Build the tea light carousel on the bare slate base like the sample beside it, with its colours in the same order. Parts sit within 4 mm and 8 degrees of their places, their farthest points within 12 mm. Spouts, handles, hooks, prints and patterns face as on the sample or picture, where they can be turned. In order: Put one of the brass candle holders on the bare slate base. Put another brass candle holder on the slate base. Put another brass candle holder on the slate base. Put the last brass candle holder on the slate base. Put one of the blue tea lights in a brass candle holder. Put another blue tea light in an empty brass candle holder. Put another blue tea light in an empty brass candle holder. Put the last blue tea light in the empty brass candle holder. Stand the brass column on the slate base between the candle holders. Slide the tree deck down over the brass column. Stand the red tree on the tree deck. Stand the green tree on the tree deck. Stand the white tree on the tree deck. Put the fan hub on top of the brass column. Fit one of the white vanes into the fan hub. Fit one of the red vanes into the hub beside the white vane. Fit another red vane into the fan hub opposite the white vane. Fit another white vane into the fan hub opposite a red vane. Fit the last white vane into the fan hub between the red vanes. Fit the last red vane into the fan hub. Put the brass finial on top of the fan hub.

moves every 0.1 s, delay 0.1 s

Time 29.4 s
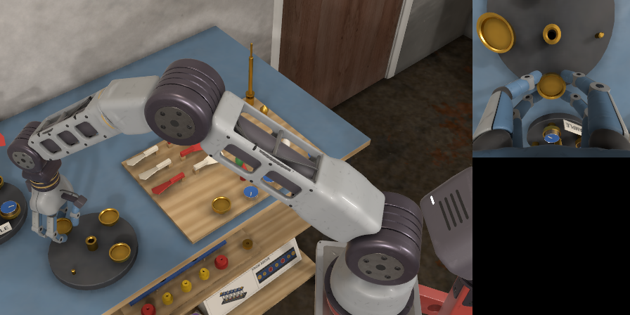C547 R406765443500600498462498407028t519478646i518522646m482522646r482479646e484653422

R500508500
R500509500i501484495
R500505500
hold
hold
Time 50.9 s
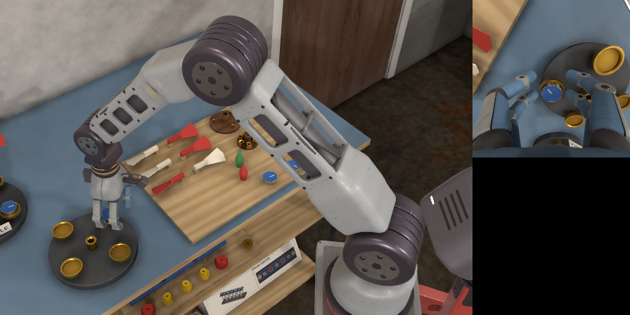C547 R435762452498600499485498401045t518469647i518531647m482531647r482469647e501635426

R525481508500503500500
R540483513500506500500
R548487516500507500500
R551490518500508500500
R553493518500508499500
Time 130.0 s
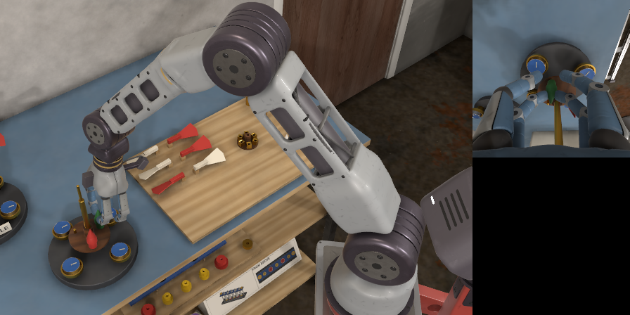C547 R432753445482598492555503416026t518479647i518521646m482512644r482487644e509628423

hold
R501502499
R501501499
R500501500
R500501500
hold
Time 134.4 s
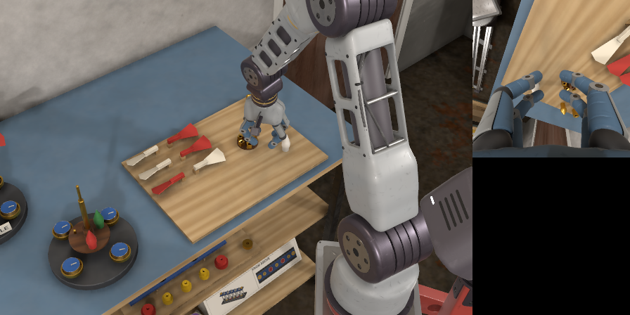C547 R526753507506598516408499539026t518479647i518521646m482521646r482479647e548617444

R527507518500523499500
R517504512501515499500
R508502505501508499500
R503501502
R500500501500500500500
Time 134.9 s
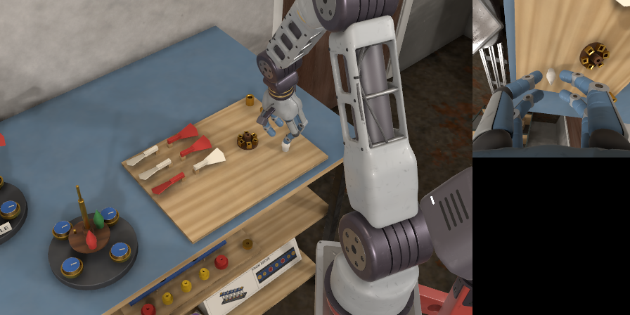C547 R535755513511598514420500560026t518479647i518521646m482521646r482479647e550619449

R500500500
hold
hold
R500506500
R500513499
R499520499
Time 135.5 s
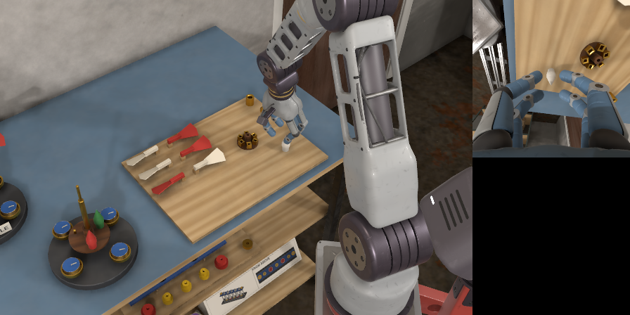C547 R535756513510598514420500560026t518479647i518521646m482521646r482479647e550620450

R499521499
R500520500
R500515500
R500508500
hold
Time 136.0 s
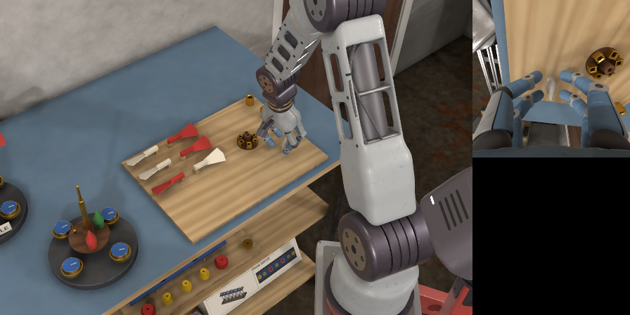C547 R534765513510598514420500560026t518479647i518521646m482521646r482479647e547625456

hold
R500500500
hold
Rm500488498r500513497
Rm500484495r500516494
Rm500484494r500516494
Rm500485493r500515493
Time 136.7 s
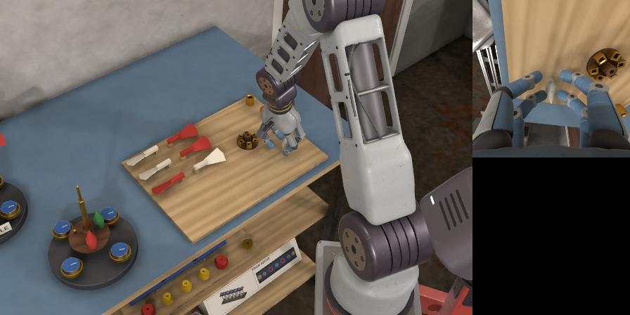C547 R534766513510598514420500560026t518479647i518521646m482513644r482488644e547624456

Rm500485493r500515493
Rm500485493
hold
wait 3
R498493499
R494485496500501500500
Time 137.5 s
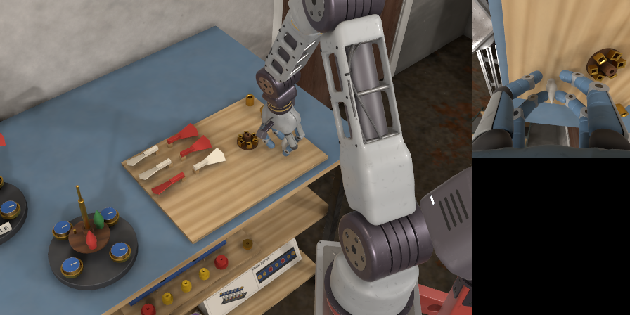C547 R534765512510598514420500560026t518479647i518521646m482512644r482489644e547624455

R482479489500504500500
R468479481499506500500
R457481476499507501500
R451484474500508501500
R448488474500508500500
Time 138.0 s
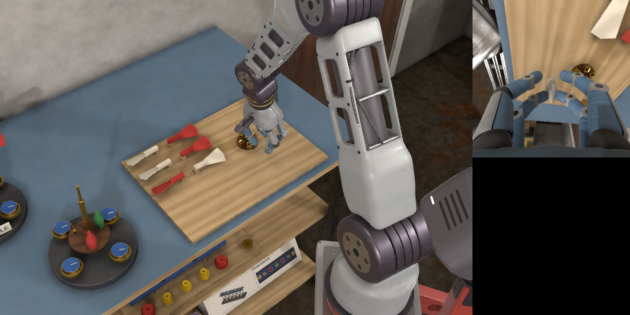C547 R518755503511599513426499568026t518479647i518521646m482512644r482489644e542619444

R447490474499507500500
R447493475499506501500
R447494475499506501500
R446495476500506500500
R446495476500506500500
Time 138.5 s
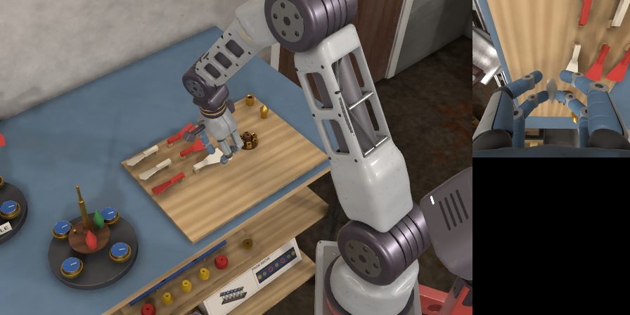C547 R491751490513599511435500576026t518479647i518521646m482512644r482489644e530621437

R446495476500506501500
R446495476499506501500
R446495476499506501500
R446495476499505501500
R446495476500506501500
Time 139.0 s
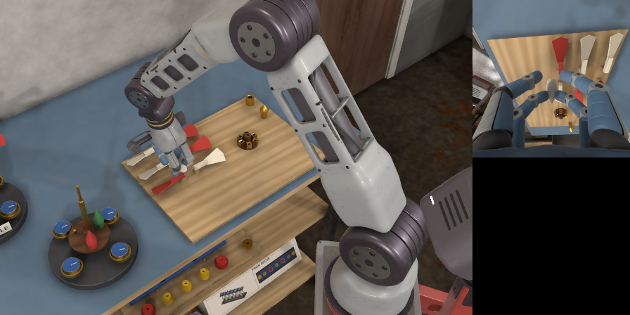C547 R463748477513599509443500582026t518479647i518521646m482512644r482489644e516626432

R446495476500506500500
R446495476500506500500
R447495476500506501500
R447495476500506501500
R446495476499506501500
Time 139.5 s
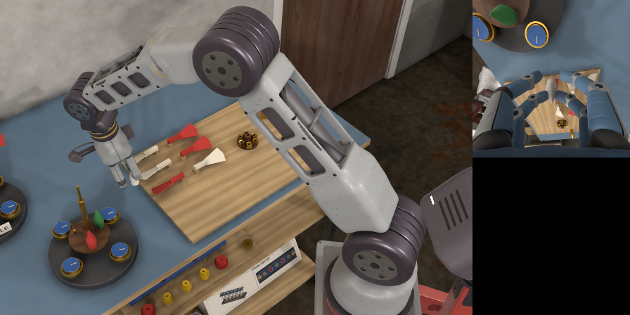C547 R436746464514599508452500588026t518479647i518521646m482512644r482489644e502635428

R445495476499506501500
R446495476500506501500
R447495474500506501500
R448496473500506500500
R454497468500508501500
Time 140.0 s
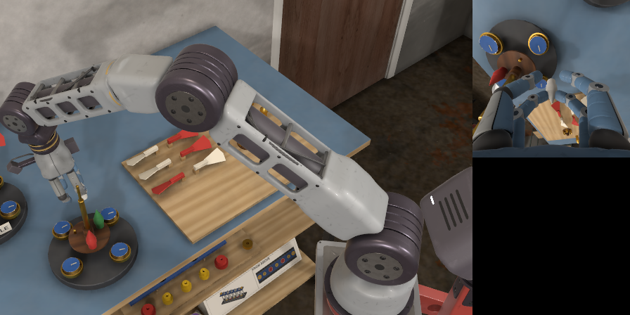C547 R409743451514599505462500592026t518479647i518521646m482512644r482489644e486651423

R465499464500510501500
R495501467500510501500
R522505474500508501500
R532503484500506501500
R524503490499504500500
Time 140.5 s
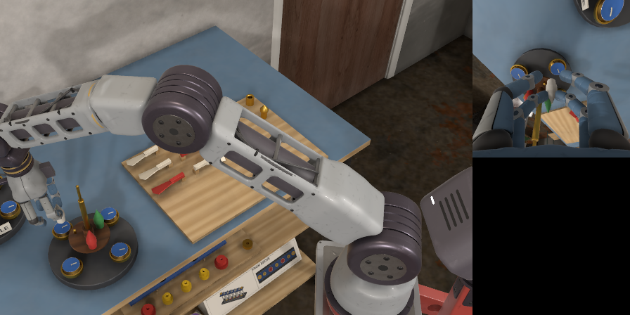C547 R408744436513599504476500597026t518479647i518521646m482512644r482489644e486648416

R512502496
R505500498
hold
hold
hold
R499506500501500499500
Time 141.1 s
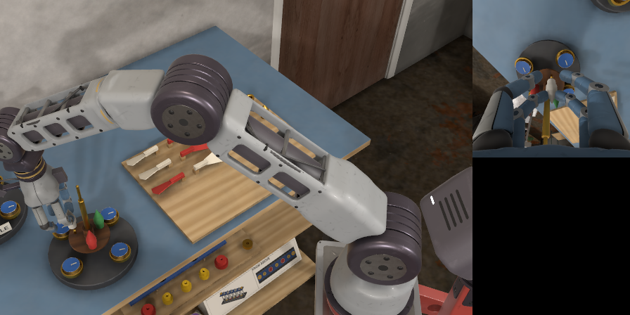C547 R411744435514599502477501597026t518479647i518521646m482512644r482489644e488646416

R499512500502500498500
R499514500
R500510500
R499509501
R498510500
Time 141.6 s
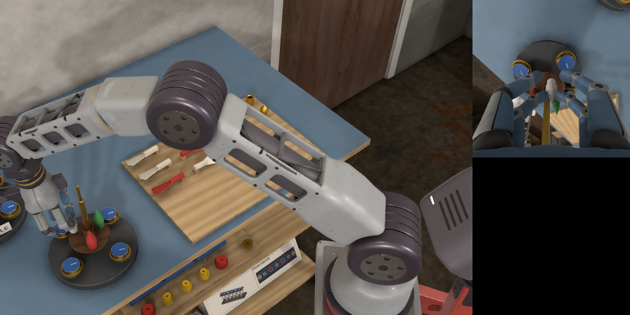C547 R411749435516599504477499597026t518479647i518521646m482512644r482489644e486649415

R498511500
R499510500
R499508500
hold
hold
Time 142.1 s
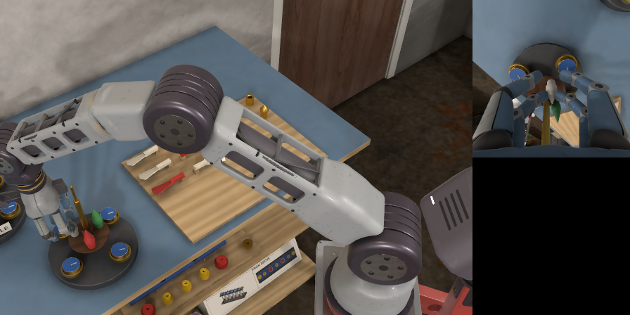C547 R410753435516599504477499597026t518479647i518521646m482513644r482489643e484651416

hold
R501502500
R501501500
hold
R500501500
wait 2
Rm500508499r500493498
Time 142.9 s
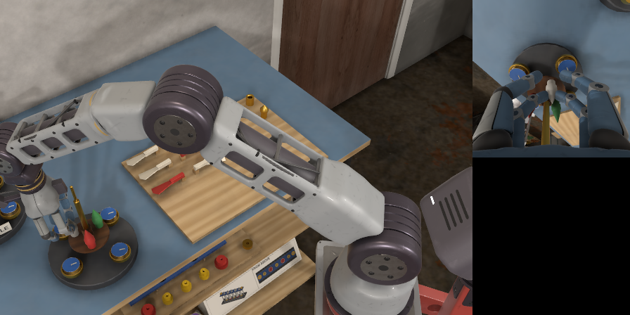C547 R410752435516599504477499597026t518479647i518521646m482512644r482489643e484651416

Rm500507498
Rm500507498r500493498
Rm500509500r500489501
Rm500505503r500494504
Rm500500503r500499503
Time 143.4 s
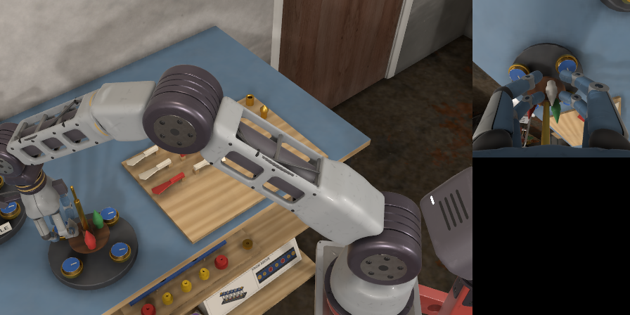C547 R410753435516599504477499597026t518479647i518521646m482523643r482477643e484651416

Rm500497503r500502503
Rm500498502r500502502
hold
Rm500500501r500500501
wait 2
R495494499t500496500i500504500m500504500r500496500
R489486499t500493500i500507500m500507500r500493500
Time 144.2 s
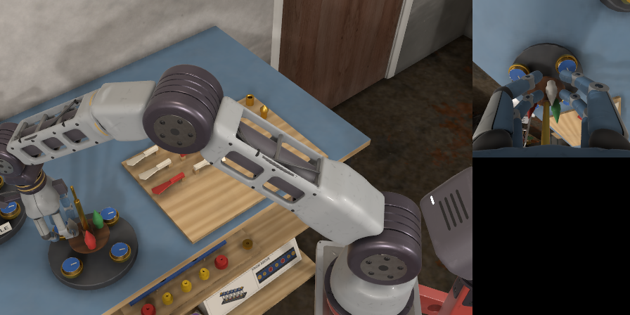C547 R410753435516599504477499597026t518479647i518521646m482521646r482479646e484651416

R482475504500499500500t500490500i500510500m500510500r500490500
R479467512500498501500t500489500i500511500m500511500r500489500
R479461521500497501500i500509500m500509500
R484460528499496501500r500495500
R500468536499495502500
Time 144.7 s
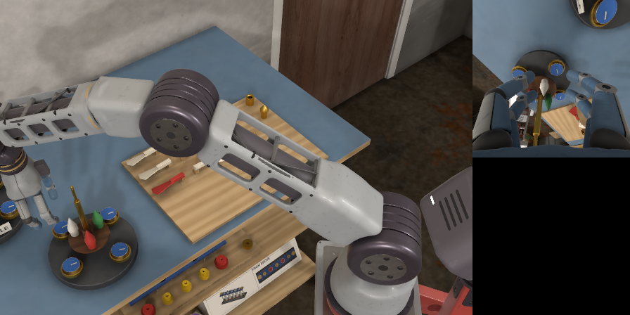C547 R401737441514599504474499597053t518465647i518534646m482534647r482466646e482655419

R520480541499494502500t500499500
R536493540500494502500
R543504536500495502500
R547510532500496502500
R548512530499496501500
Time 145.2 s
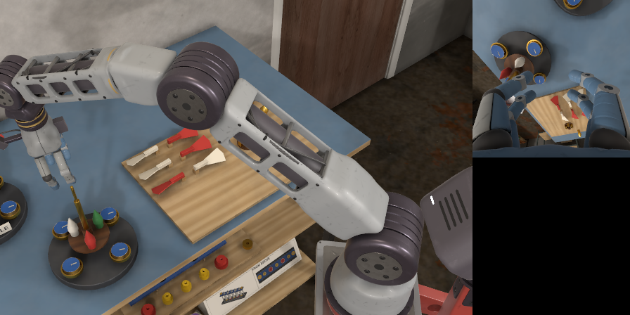C547 R414732460510599504465499594055t518464647i518536646m482536646r482465646e495642427

R549513529499495501500
R548514529499496501500
R548514528500496501500
R548514529500496501500
R549513529499496501500
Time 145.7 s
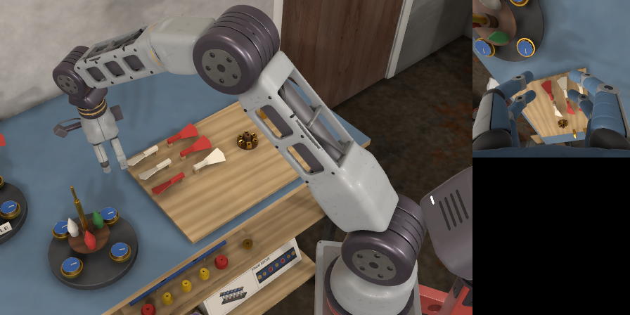C547 R438739475508600504458499591055t518464647i518536646m482536646r482465646e509631433

R548513529499496501500
R548513529499496501500
R548513529500496501500
R548514529500496501500
R548514528500495501500
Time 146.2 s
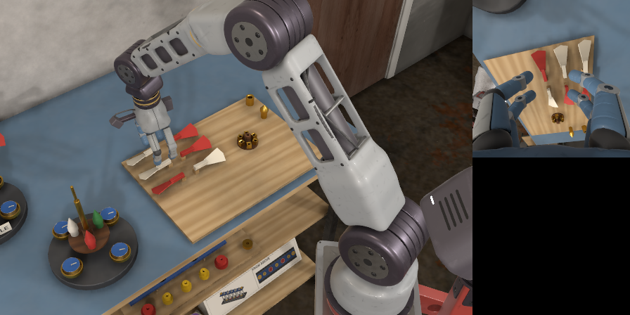C547 R463745490505600503452499588056t518464647i518536646m482536646r482465646e520627440

R548514529499495501500
R548513529499496501500
R548513530499496501500
R548514530499496501500
R547514531499496501500
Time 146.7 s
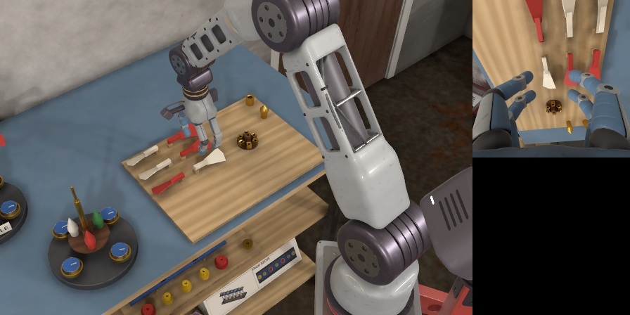C547 R487752505502600502445500584056t518464647i518536646m482536646r482465646e531627450

R545514531499495501500
R542513530500495501500
R537512528500495501500
R528509521499496501500
R518506515
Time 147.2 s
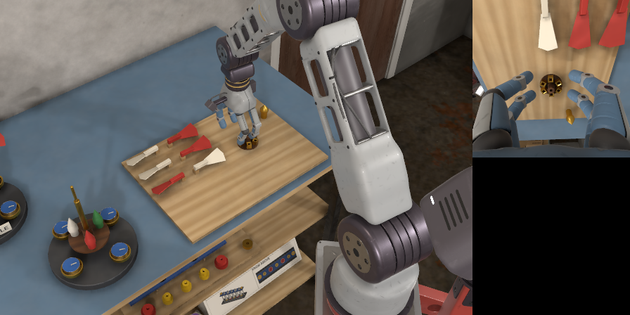C547 R508759520500600501439499579056t518464647i518536646m482536646r482465646e540630460

R508503507500499500500
hold
R500500500
hold
R500500500
R500503499
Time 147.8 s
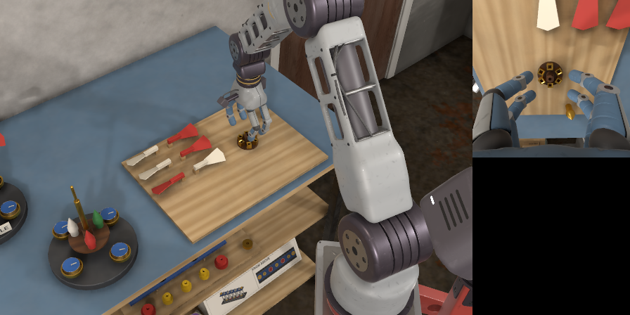C547 R512760523499600500437499578056t518464647i518536646m482536646r482465646e541631462

R501509499
R501517499
R501522500500501500500
R500522500
R500518500
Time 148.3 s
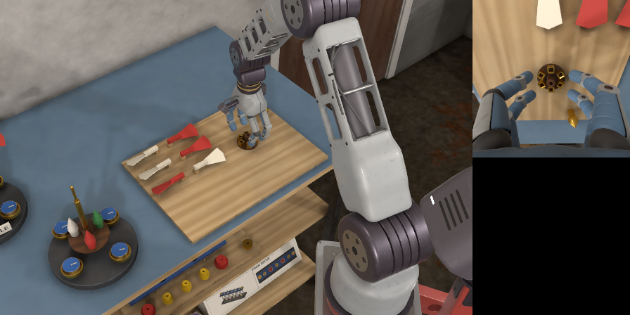C547 R512767523499600500438500578056t518464647i518536646m482536646r482465646e539635466

R500512500
R500505500
hold
hold
hold
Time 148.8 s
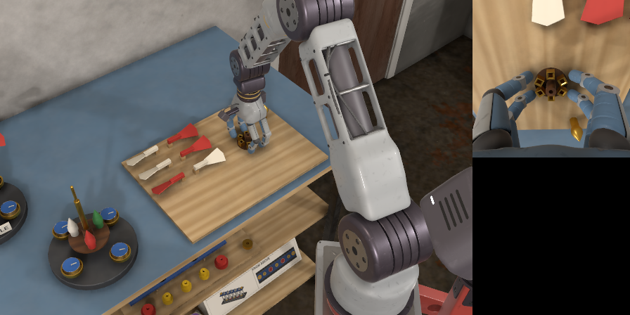C547 R512771523499600500438500579055t518464647i518536646m482536646r482465646e538636467

Rt500504500i500497500m500497500r500503500
Rt500505500i500495500m500495500r500505500
Rt500505500
Rt500505500i500495500m500495500r500505500
Rt500505500i500495500m500495500r500505500
Rt500505500i500495500m500495500r500505500
Rt500501500i500499500m500499500r500505500
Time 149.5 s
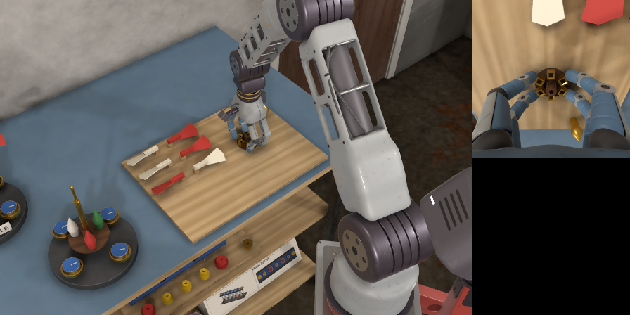C547 R512771523499600500438500579041t518472647i518529647m482529647r482471647e538636467

Rt500505498i500493498m500493498r500507498
Rt500511497i500485496m500485496r500514496
Rt500515495i500479493m500478493r500520493
Ri500480494m500479494r500519494
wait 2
R499492499
R496484496
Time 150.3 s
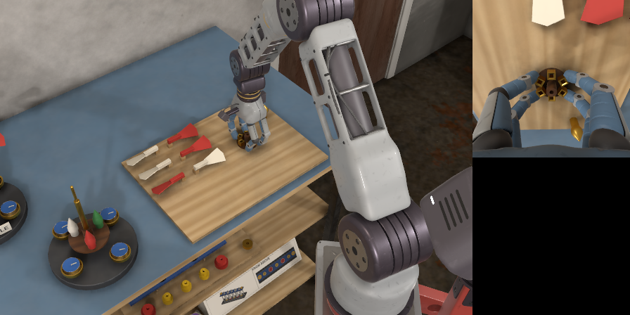C547 R512771522499600500438500579038t519474646i518528646m482528646r482473646e539636467

R488474488500501500500
R478470478500502500500
R471466470500503500500
R467467467500503500500
R465469465500503500500
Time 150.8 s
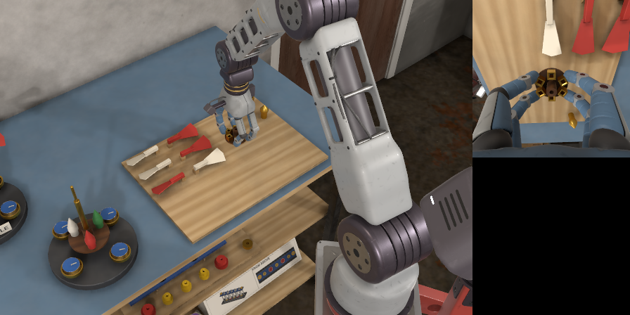C547 R501755511499600501441499581038t519474646i518528646m482528646r482473646e537626453

R464471463499503500500
R464472463499503500500
R464473463500503500500
R463475462500504500500
R463475462499504501500
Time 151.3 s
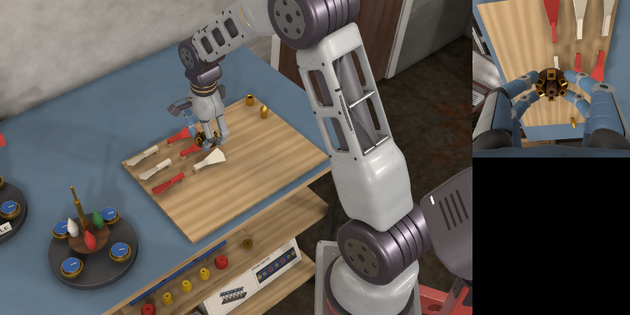C547 R482741492500600501446499584038t519474646i518528646m482528646r482473646e533619438

R463476462499503501500
R463475463500503501500
R462475462500503500500
R463475462499503500500
R462475462499503500500
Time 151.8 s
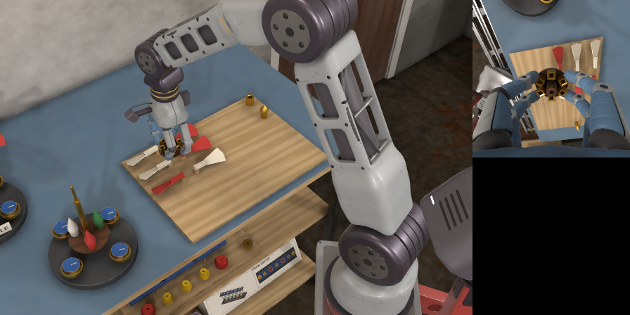C547 R463729472499600500450499587038t519474646i518528646m482528646r482473646e530616426

R463476463500503501500
R463475462500503501500
R463475462499503501500
R462476462499504500500
R462477463500504500500
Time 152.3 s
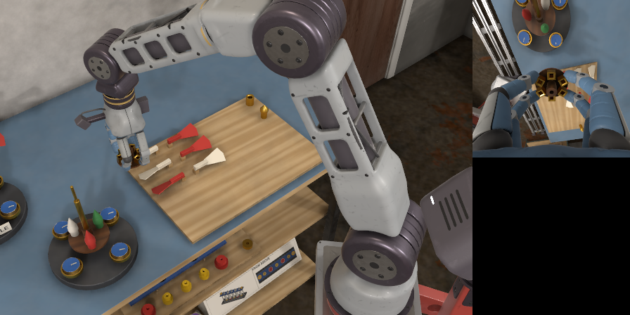C547 R445716453499600500456500590038t519474646i518528646m482528646r482473646e525616418

R464480464500504501500
R468484468500504501500
R476494476500504501500
R484502484499504500500
R492504493
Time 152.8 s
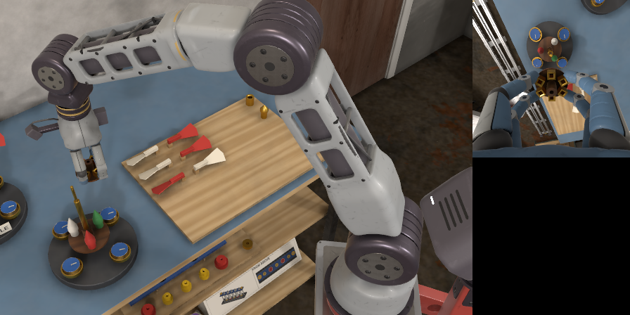C547 R431710438498600500462499593038t519474646i518528646m482528646r482473646e518619413

R497502498
R500500500500500501500
hold
R501500500
hold
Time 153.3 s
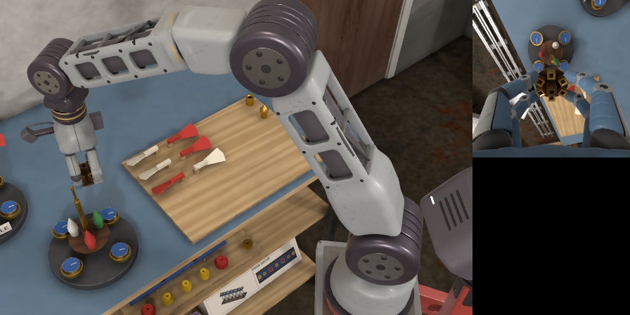C547 R430711438498600500463499593038t519474646i518528646m482528646r482473646e518619413

R497501499500500499500
R490503498
R483507496500499498500
R480510495500499497500
R483512495500499497500
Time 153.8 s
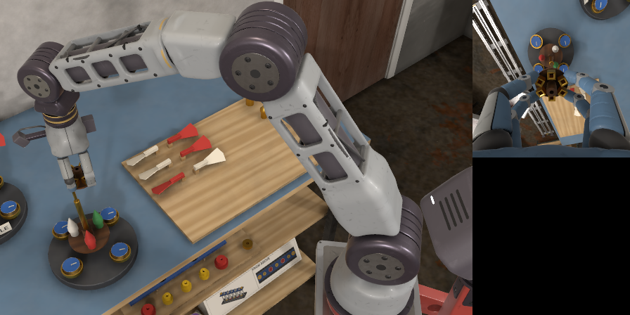C547 R424713436501600500462501592038t519474646i518528646m482528646r482473646e512623413

R490511498
R497509499
R500508500
R501509500
R502512500
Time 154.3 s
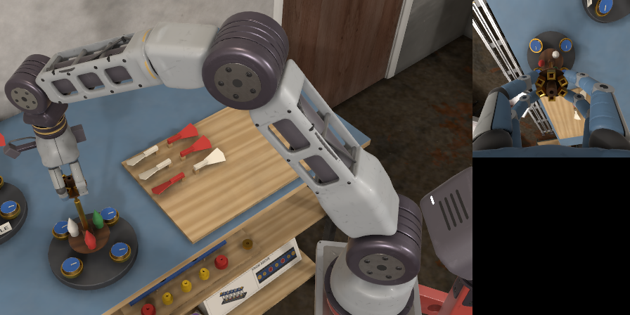C547 R422718436502600500462501592038t519474646i518528646m482528646r482473646e508626414

R503517499
R504520499
R503519499
R502516500
R501510500
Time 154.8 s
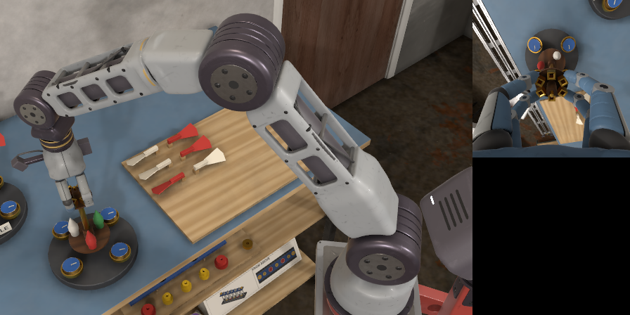C547 R423727435502600500462501592038t519474646i518528646m482528646r482473646e507627414

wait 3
Rt500506499i500490498m500490498r500510498
Rt500501500i500499500m500499500r500501500
Rt500499500i500501500m500501500r500499500
hold
Rt500499500i500501500m500501500r500499500
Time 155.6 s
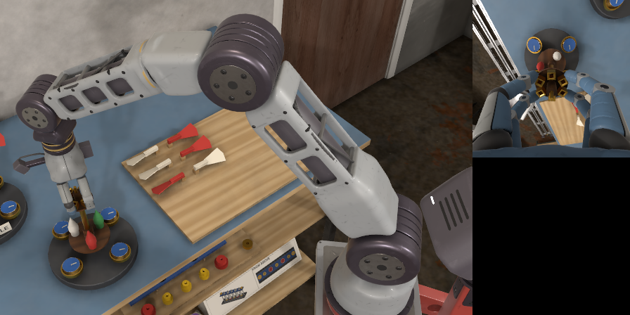C547 R423728435502600500462501592041t519472646i518529646m482530646r482472646e506627414

hold
Rt500495500i500504500m500504500r500495500
Rt500493500i500507500m500506500r500494500
hold
Ri500502500m500502500
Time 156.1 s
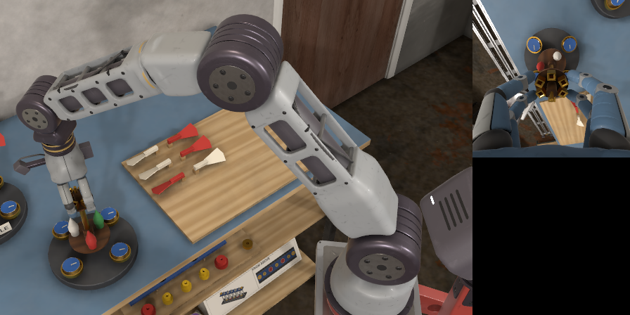C547 R424728435502600500462501592053t519466646i518535646m482535646r482466646e506627414

hold
hold
R500492500t500503500i500497500m500497500r500503500
R500482500t500507500i500494500m500494500r500507500
R500466500t500510500i500491500m500490500r500510500
R501458501499499502500t500511500i500489500m500489500r500511500
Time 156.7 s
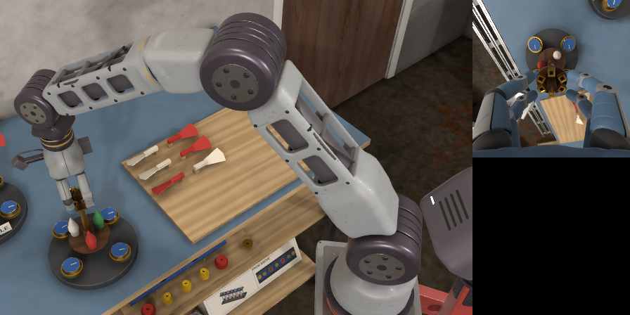C547 R424722435502600500462501592043t519471646i518530646m482530646r482471646e508626414

R509460509497497505500t500510500i500489500m500489500r500510500
R518474520496495508500t500505500i500496500m500496500r500504500
R528496530496494509500t500503500i500496500m500496500r500504500
R533516535496494509500t500503499i500496499m500496499r500504499
R535529538496495507500t500511496i500485495m500484495r500515495
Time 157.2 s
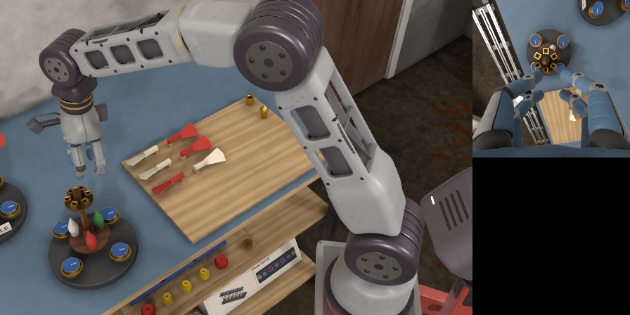C547 R433713446489599493454501589023t519481646i518520646m482520646r482481646e522618417

R535532537497496506500t499500500i500499500m500499500r500501500
R534532537497496506500t500502500i500496500m500496499r500504499
R534532536497496506500t500494503i500506503m500507503r500493503
R534533537497496506500
R534532536497496506500t500497501
